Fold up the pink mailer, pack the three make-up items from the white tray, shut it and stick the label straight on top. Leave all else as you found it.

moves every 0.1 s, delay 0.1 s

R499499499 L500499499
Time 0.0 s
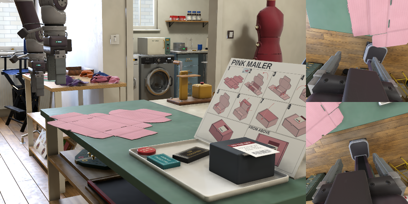C510 R428535535500600500545500411094e410418504 L385561634500600499545499411094e370442604

R500502499 L500502499
R500509498e501510501 L499508498e500510500
R500517498e500518500 L499517498e500518500
R499522498e500523500 L500522499e500523501
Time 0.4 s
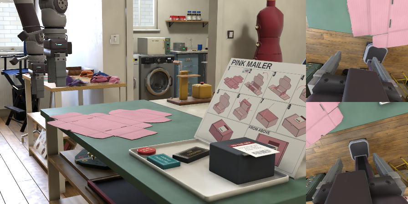C510 R428540535500600500545500411094e411422504 L385565634500600499545499411094e370447604

R499522499e500522501 L500521499e500523501
R499519499e500520500 L499518498e500520499
R500511499e499514498 L499511499e499513499
L500503499
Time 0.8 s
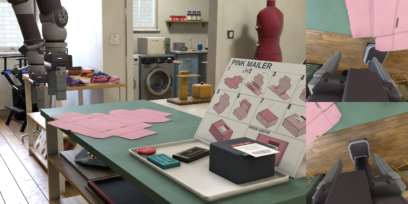C510 R428548535500600500545500411094e410431504 L385574634500600499545499411094e370455604

hold
hold
hold
hold
B502503503
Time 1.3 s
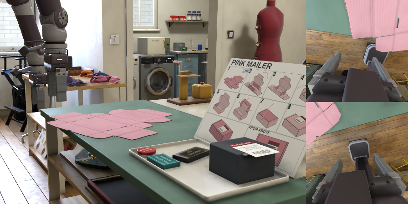C510 R428548535500600500545500411094e410431504 L385574634500600499545499411094e370455604

B507511513
B514524527
B520536541
B524546550
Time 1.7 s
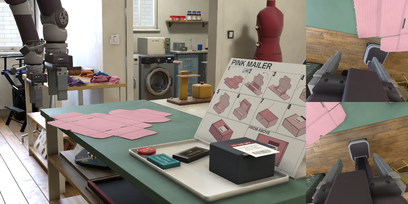C510 R427548546500600501550501413094e410431519 L378572643500600500550500413094e363455616

B527550555
B527550555
B524545550
B519536541
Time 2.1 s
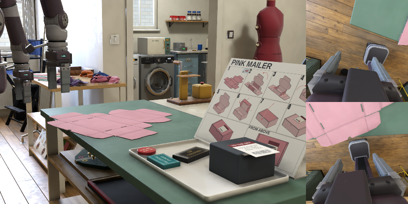C510 R417548585500600499563499423094e405431552 L353574672500600498563499423094e343455640

L500496494 B513524528
B506511513
hold
hold
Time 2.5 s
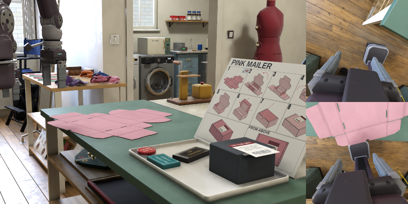C510 R411548598500600499568499427094e403430562 L341574680500600499569499427094e336454646

hold
hold
R498500502
hold
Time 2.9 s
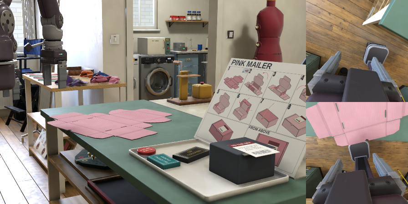C510 R411548597500600500568500427094e403431562 L342574680500600499568499427094e336455647

hold
hold
R520501490500500500483 L514494493500500500483
R540503484500499500465 L527491490500499500465
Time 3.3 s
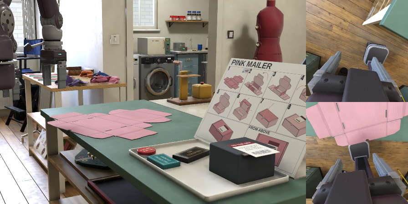C510 R412548597500600500568500427094e405431562 L342573679500600499568499427093e338454646

R549504481 L533489487
R550504480500499500460 L533489486500499500483
R549504479500499499460 L532489486
R548504479500499499460 L531490486500499499482
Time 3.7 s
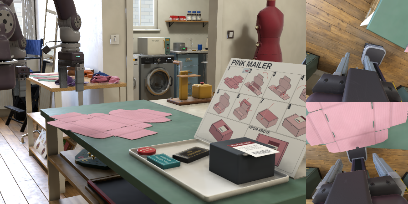C510 R433550589499600500569501428085e418433558 L356569675499600499570500428042e346450641

R548505480500499499460 L532491487
R548506480500499499460 L533491487500499499485
R549507480500499499479 L533492487
R549507480500499498486 L533493487500499500492
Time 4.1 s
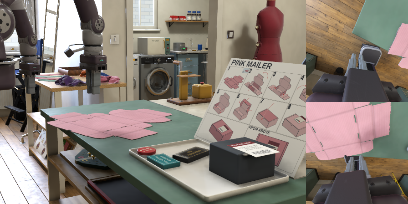C510 R453552581499600500571501429008e431437553 L370566669500600500571500429008e354448636

R548507480 L533493487
R547508481500499499500 L533494486500499499500
R547511481 L533497486
R547513481499499499500 L532499487500499499500
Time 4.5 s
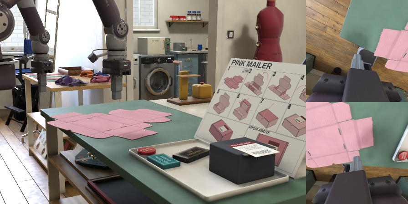C510 R474556574499600501572501430000e443444549 L384563664499600500572500430000e363448632

R546516481 L531504488
R542519483500499499500 L527509489
R532522487 L519513493500499499500
R521523491500499498500 L510515496
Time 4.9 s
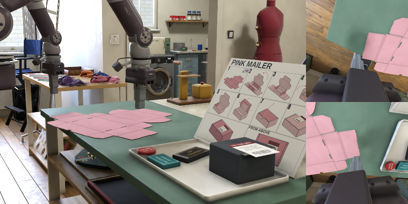C510 R493564566498600500572501431000e454455545 L397566659499600500572501431000e370452629

R510515495 L503510497
L500503499
hold
R498499500 L498499500500500500500
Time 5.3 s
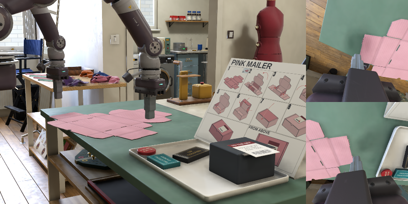C510 R497569565500600500573500431000e456459545 L399570658500600500573500431000e371454630

hold
hold
hold
hold
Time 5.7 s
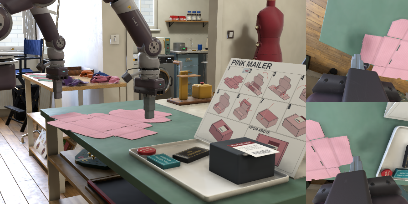C510 R497569565500600500573500431000e456459545 L399570658500600500573500431000e371454630

R498498499 L498499499
hold
L498499500
hold
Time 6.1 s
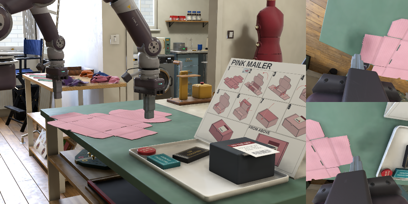C510 R497569565500600500573500431000e456459545 L399570658500600500573500431000e371454630

hold
R499515502 L499516500
R499531504 L499532501
R499533504 L500533502
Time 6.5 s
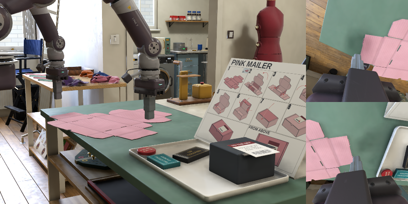C510 R496574565500600500573500432000e458464546 L398574658500600500573500431000e373460632

R499525502 L500526501
R498518500 L498520500
R498514500 L498515499
R498511500 L498511499
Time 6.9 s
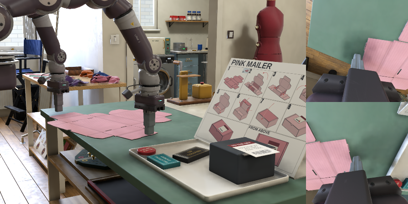C510 R497584566500600500573500431000e459472547 L399586659499600500573500431000e375468634

R499508500 L500508500
R500504500 L500506500
hold
hold
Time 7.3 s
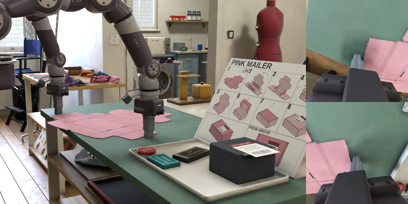C510 R496587566500600500573500431000e460473548 L398587659500600500573500431000e375469635

R498503502 L501505499
R497502503 L503504497
R495502505 L505503496
R494501505 L506502494
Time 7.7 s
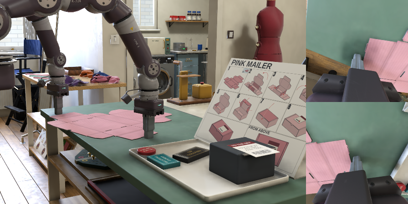C510 R496587567500600500573500431000e459473548 L399587659499600500572501431000e376469634

R495501505 L506501494
R495500504 L505500494
R496497503 L503498495
R497494501 L501495497
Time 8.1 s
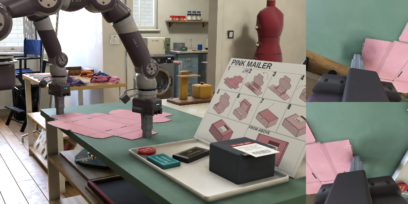C510 R495587568500600500573500431000e458472549 L401587657499600500573501431000e377468633

R496491501 L501491497
R495489501 L501488497
R495488502 L502487496
R495487503 L503487495
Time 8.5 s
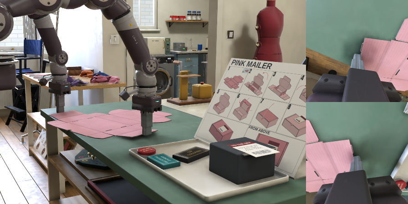C510 R494583569501600500573499431000e457469549 L401583657499600501573501431000e376465632

R493487505 L505488494
R492489506 L507488494
R490489508 L509488492
R487490510 L511489489
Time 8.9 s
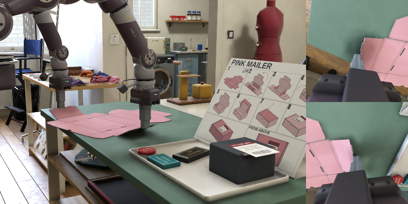C510 R493577570501600499573499431000e455464550 L403578655499600501573501431000e376461629

R484493513 L514492486
R483497514 L515496485
R488502510 L511501489
R498503503 L504503497
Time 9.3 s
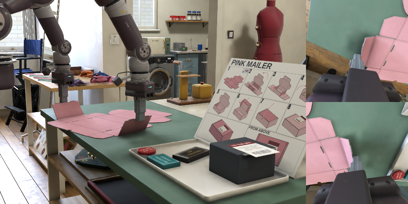C510 R487574575501600499573499431000e452461553 L407574650499600501573501431000e378459626

R508506491 L492506508
R516510482 L481510516
R518511481 L478511518
R515509483 L481510515
